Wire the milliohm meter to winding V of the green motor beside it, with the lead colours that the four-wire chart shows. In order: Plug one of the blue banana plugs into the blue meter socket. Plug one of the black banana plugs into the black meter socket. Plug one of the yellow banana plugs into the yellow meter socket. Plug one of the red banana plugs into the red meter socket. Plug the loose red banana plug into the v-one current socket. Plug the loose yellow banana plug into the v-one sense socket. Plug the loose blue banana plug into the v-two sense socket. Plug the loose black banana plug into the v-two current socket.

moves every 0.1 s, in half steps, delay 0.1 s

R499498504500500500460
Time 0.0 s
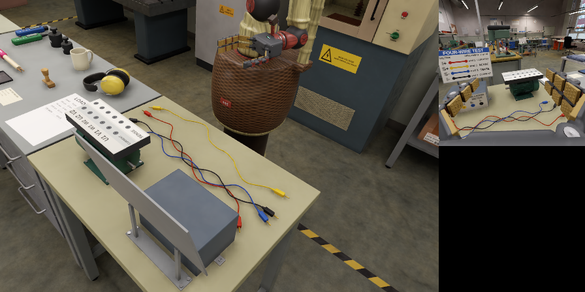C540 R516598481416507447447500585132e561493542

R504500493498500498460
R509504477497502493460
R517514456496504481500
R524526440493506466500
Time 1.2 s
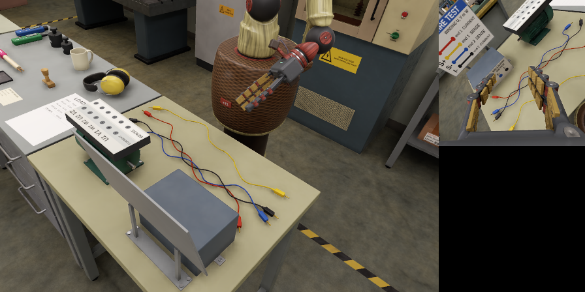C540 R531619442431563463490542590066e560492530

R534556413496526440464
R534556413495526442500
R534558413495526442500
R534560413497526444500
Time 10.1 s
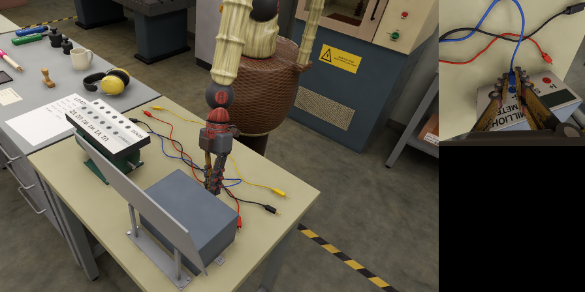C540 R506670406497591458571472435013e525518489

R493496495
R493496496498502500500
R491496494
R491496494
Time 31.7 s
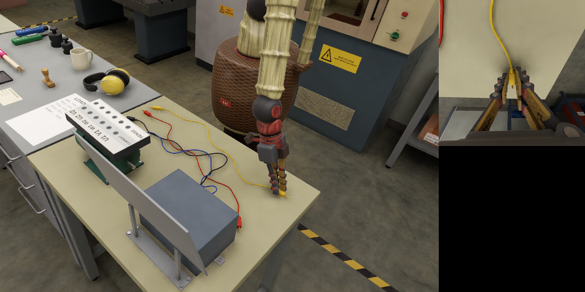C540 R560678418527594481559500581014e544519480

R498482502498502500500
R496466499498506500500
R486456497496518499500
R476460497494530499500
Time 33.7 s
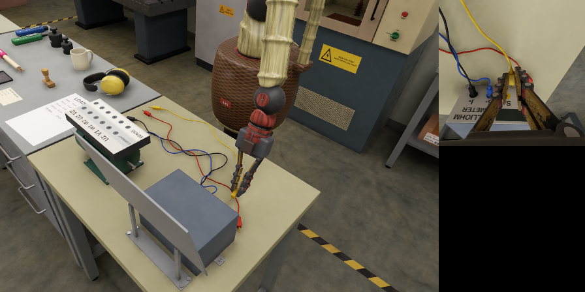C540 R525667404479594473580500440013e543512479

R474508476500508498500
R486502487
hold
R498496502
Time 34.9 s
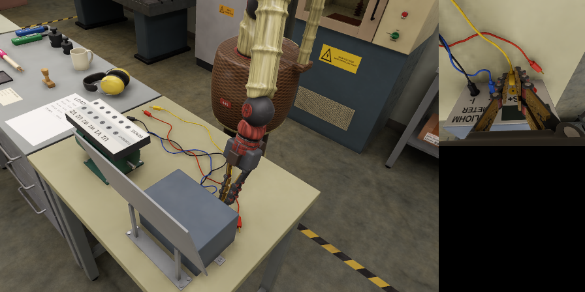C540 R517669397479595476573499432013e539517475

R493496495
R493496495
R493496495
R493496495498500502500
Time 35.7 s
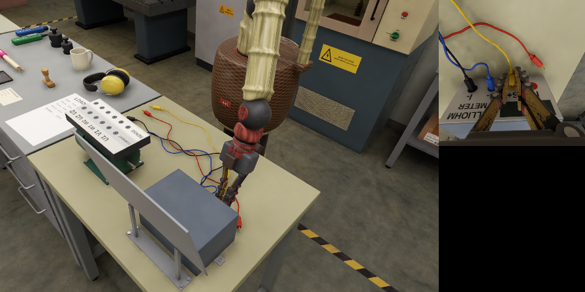C540 R515669394478594476573499432013e537519473

R489494485495498503500
R487492483
R489492484
R487492481493500503500
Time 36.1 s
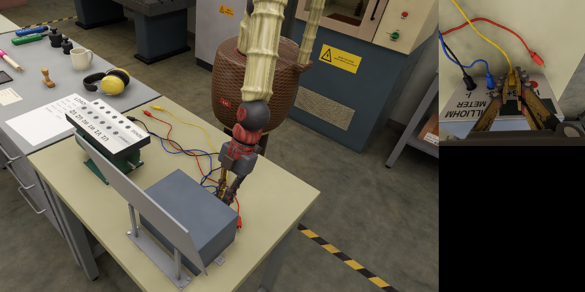C540 R514669393478594475574500433013e537520473

R484492476
R483490474
R481490472
R480490469491500502500
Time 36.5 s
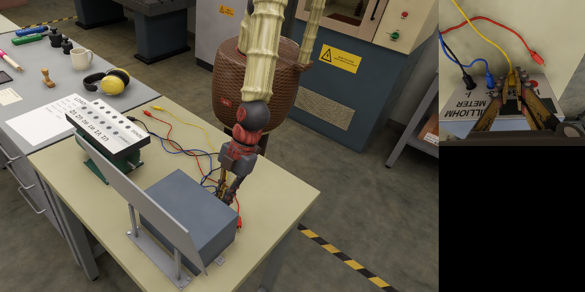C540 R513669393478594475574500432013e536521472

R480490467491500504500
R478490465489500506500
R477488461
R496500499500500500500
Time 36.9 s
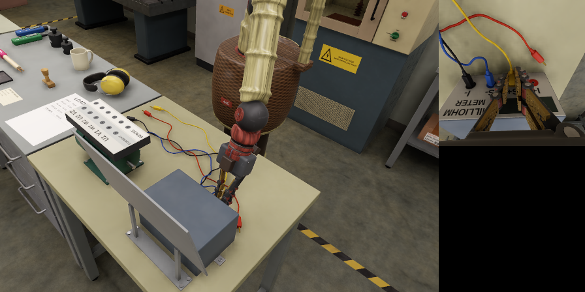C540 R513669392478594476574500432013e536521472

hold
R496500499
hold
hold
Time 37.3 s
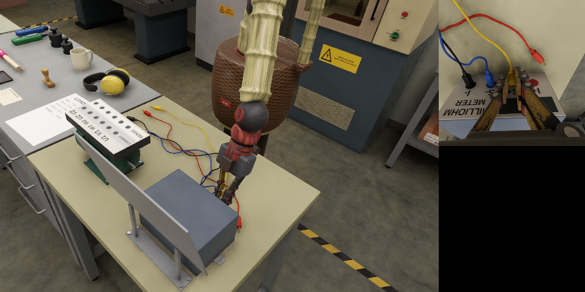C540 R513669392478595476574500432013e536520472

hold
R485498483
R477496471
R471496462
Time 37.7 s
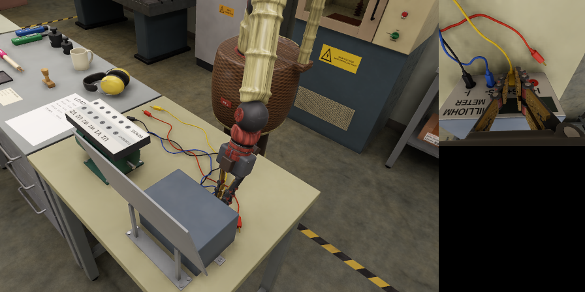C540 R513669392478595477574500432013e536521472

R470496457
R470496455
R472496458
R479498471
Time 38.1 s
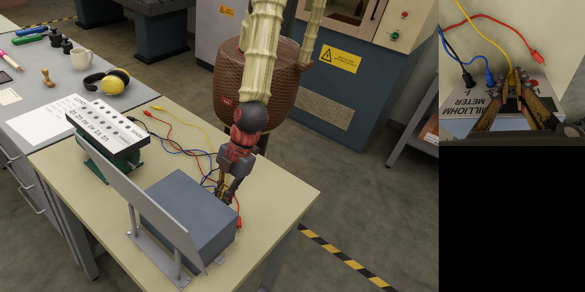C540 R512669392479595479574501433013e535523471

R489500485
R495500495
R498500502
R495500503
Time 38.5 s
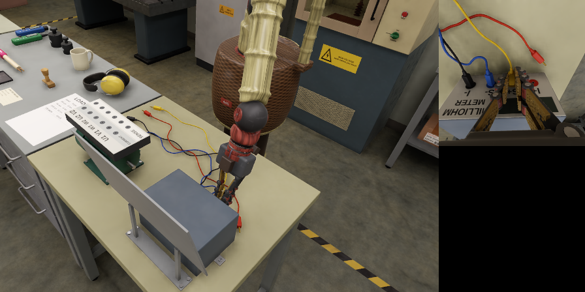C540 R513669392479595477574500433013e535521471

hold
hold
R501494504500500500500
hold
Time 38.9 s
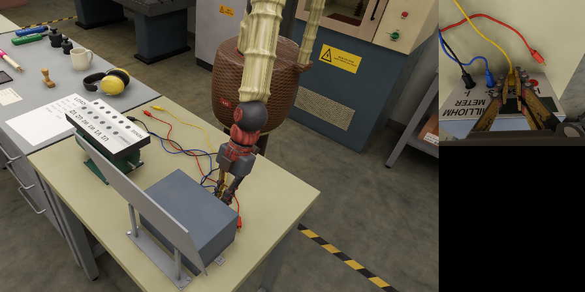C540 R513669392479595476574499433013e536520472

hold
hold
R503494507498500500510
R503494507498500500506
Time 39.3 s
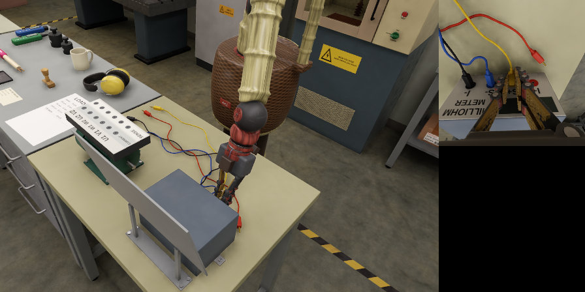C540 R513669392479595476574500433013e536520473

hold
hold
hold
hold
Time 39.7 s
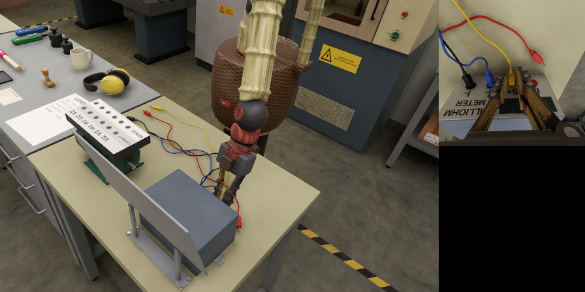C540 R513669393479595475574499433019e536519473

R498498502500500500511
R499488504500500502500
R505472507
R512456511
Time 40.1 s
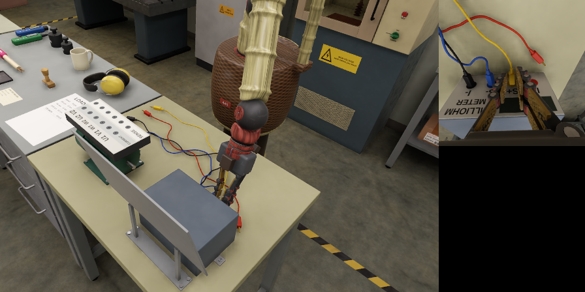C540 R513668393478595476574500433019e536519473

R515448515502496500500
R521454508504484503500
R529470500505470503500
R536488493507456505500
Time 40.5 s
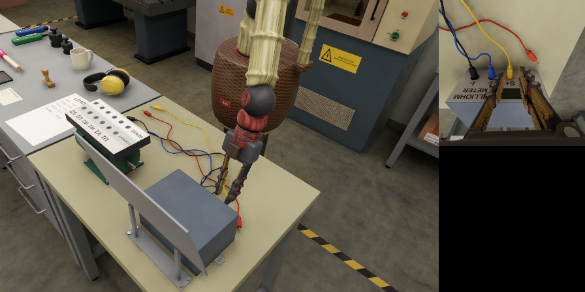C540 R517659394479595475579501439030e538512477

R541502488505446507500
R541510488502440509500
R541512488502438511500
R536516491500446510500
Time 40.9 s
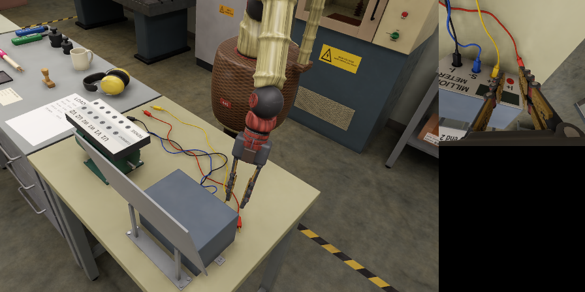C540 R525660391484594471596508473030e541512477

R529524496498456510500
R516534499497470505500
R506536501497484504500
R500528502
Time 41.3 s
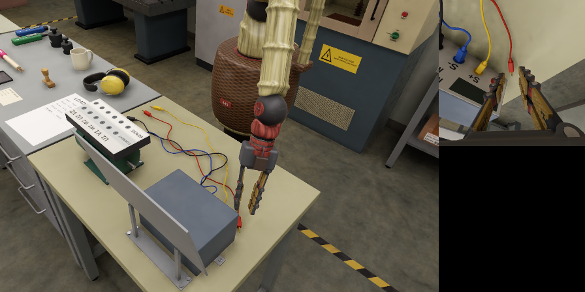C540 R530666389487593467599514501030e543515474

R499518504
R499506504
hold
hold
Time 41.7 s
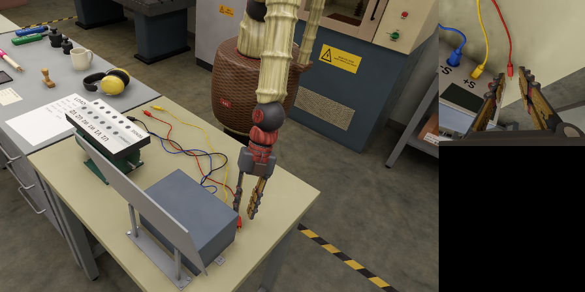C540 R530670389487593466599515502030e543519473

hold
R495506503
R493516503
R493524503
R496522501
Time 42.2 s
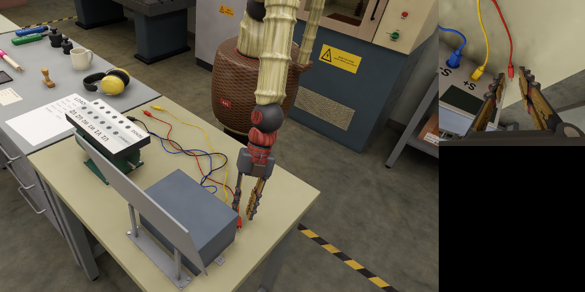C540 R529672389487593466599515502030e542520472

R497516504
R499510504500498500470
R499506506
R499502504
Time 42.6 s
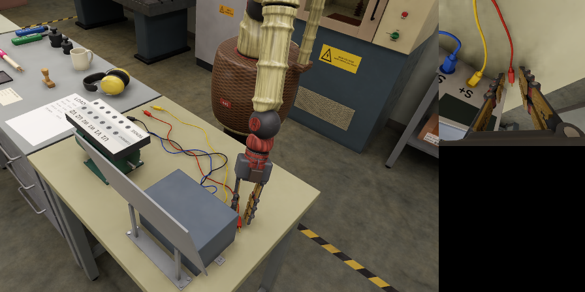C540 R529676389487593466599514502030e542524470

hold
hold
hold
hold
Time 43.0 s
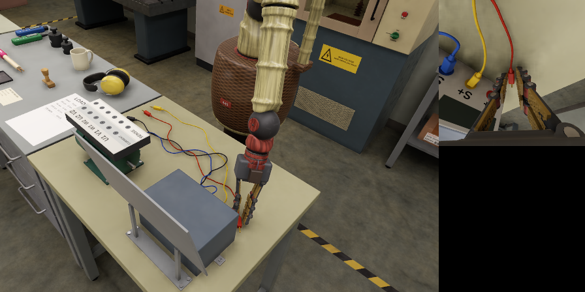C540 R529677389488593467599514503014e541524470

hold
R501498504
hold
hold
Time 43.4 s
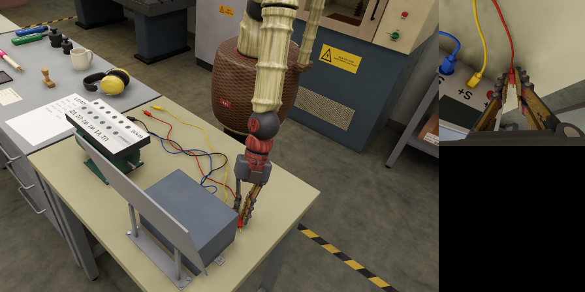C540 R528677389487593466599514503013e541524470

R503486505498508498500
R505476507497516495500
R504472509495528493500
R504478513496542491500
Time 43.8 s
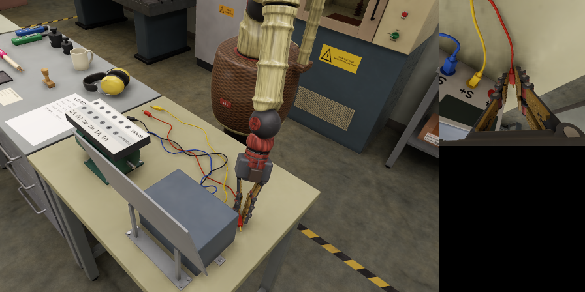C540 R529675389487593466599513497013e542522471

R504478511496552491500
R504478513498558491500
R504478511498558491500
R500480510498556489500
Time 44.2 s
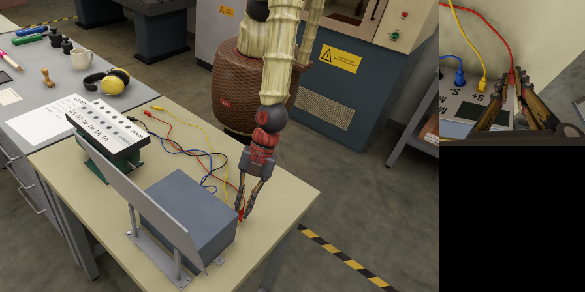C540 R529672390483593468595507469013e545520473

R497484505498546491500
R494490501499534494500
R493494496498518498500
R493496496
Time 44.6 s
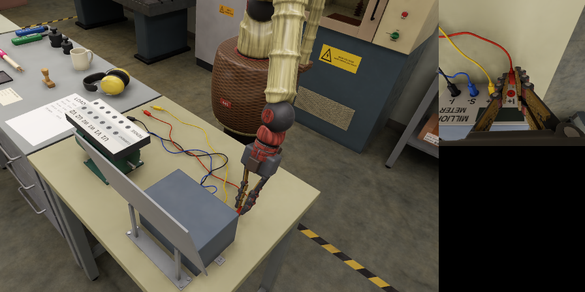C540 R529669392478594474577500437013e546520473

R494498499500502500500
hold
hold
hold
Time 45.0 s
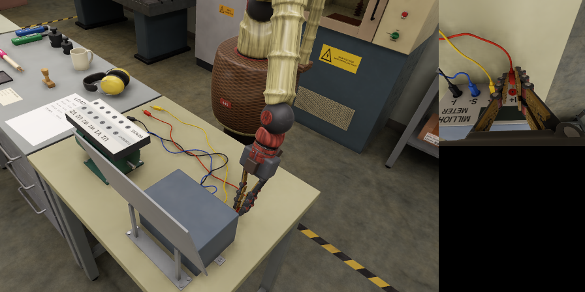C540 R528669390478594476573500432013e546520473

R499496504498500500500
R498496500498506500500
R495496497498510500500
R493496493500508500500
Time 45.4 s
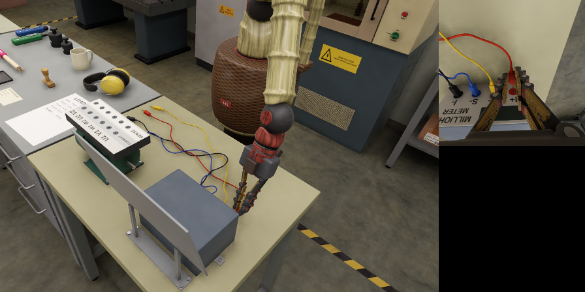C540 R528669390477594475572499430013e546520473

R493496495
R493496495
R493494495
R493494495
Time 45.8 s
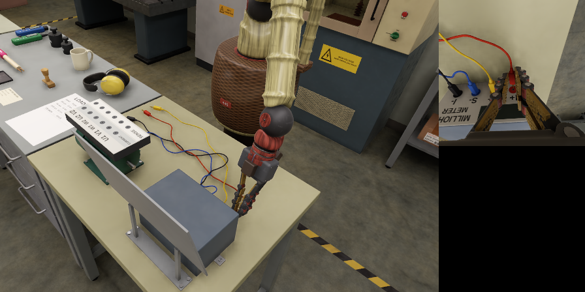C540 R526669388477594476570499429013e545522472

R493496495
R491496494
R491496494498500500500
R493494493
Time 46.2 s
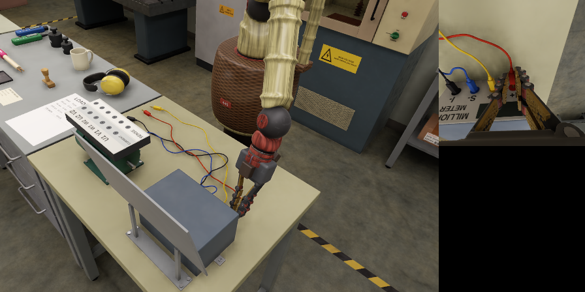C540 R524669386477594476570499429013e544522471

R493494493498500502500
R492494490
R490494488
R491492486496500501500
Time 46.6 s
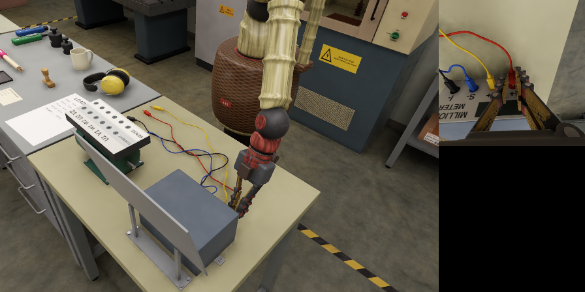C540 R523669385477594476570499428013e543523470

R491492486493498503500
R491492484
R487492481
R486490479493500503500
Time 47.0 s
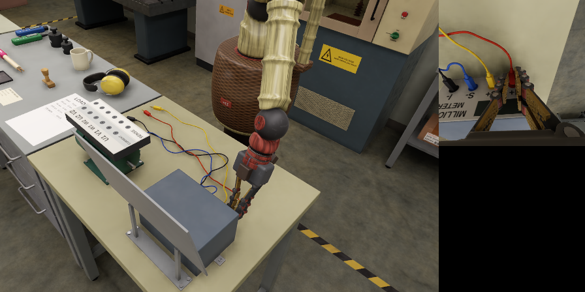C540 R523669385476594476570499429013e543524470

R485490474
R483490472
R482490470491500504500
R480490467489498504500
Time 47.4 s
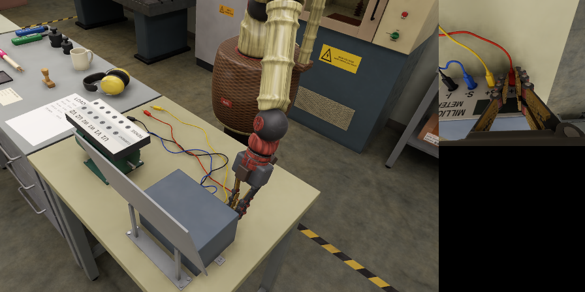C540 R522669384476594476570500429013e542525469

R478490465487500505500
R498498500500500500500
hold
hold
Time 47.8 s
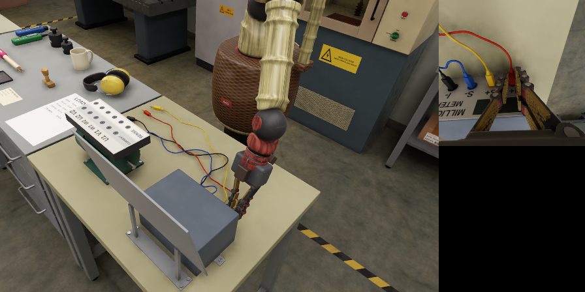C540 R522669384477595477570500429013e542525469

hold
hold
hold
R495498497
R487498485
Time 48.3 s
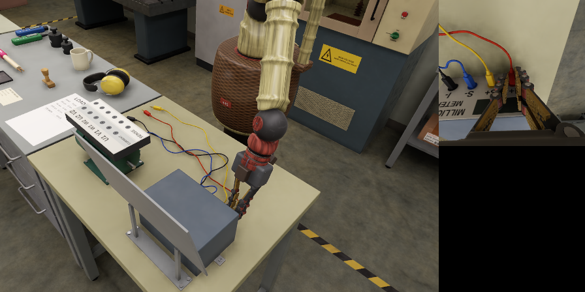C540 R522669384477594477570500429013e542524470

R477496471
R473496464
R469496459
R470496457
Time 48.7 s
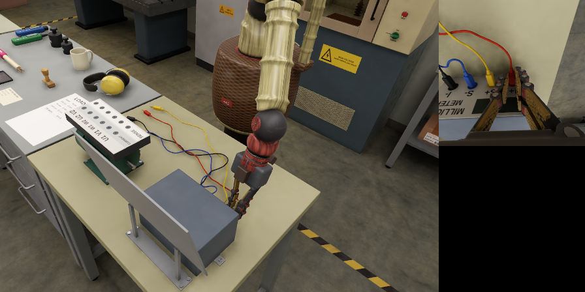C540 R522669384478595479571501429013e541526468

R473496460
R481498472
R491498486
R495500495
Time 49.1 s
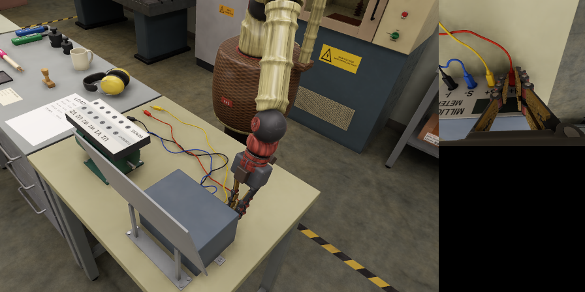C540 R522669384478595479571501429013e541527468

R498500502
R497500504
hold
hold
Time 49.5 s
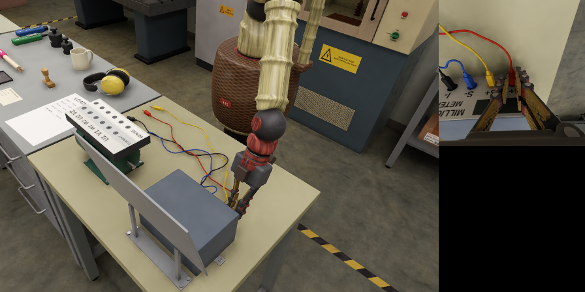C540 R522669384477595477571499430013e542524469

R501494504500500500500
hold
hold
hold
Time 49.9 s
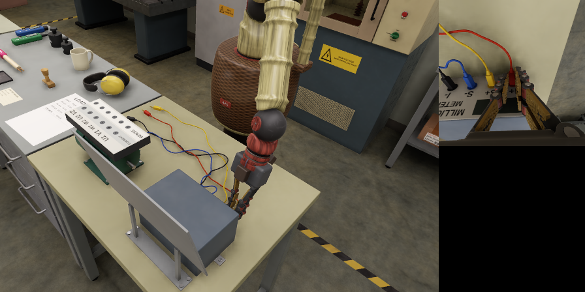C540 R522669384478595477571500430013e542524470

hold
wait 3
R503494505500500500510
R503494505500500500506
hold
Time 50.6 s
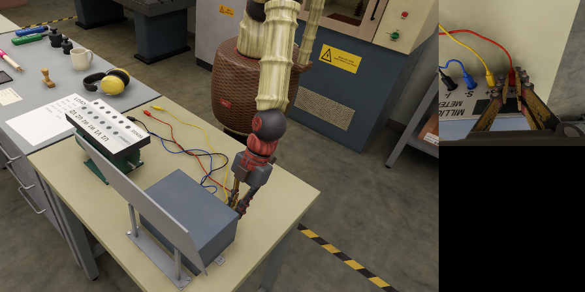C540 R522669384477595477571500429013e542524470

hold
hold
hold
R497498504500500500511
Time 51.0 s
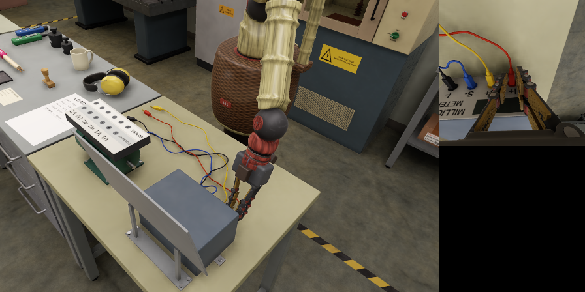C540 R523668384477595477571500430019e543524470

R499490506498502500500
R502474509498502502500
R501456525498506502500
R493444544500510500500
